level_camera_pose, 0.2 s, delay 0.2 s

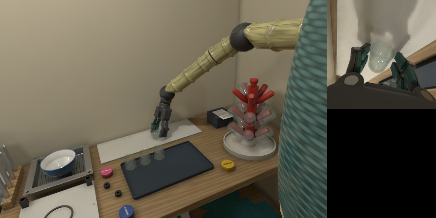R -87 631 1053, -30 92 -25, 64 0 -77, 66. Camera 673, -4 42 91, 100 9 0
R478658513470592475564500423066

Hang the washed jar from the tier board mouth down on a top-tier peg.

R478658512493599493565500424066
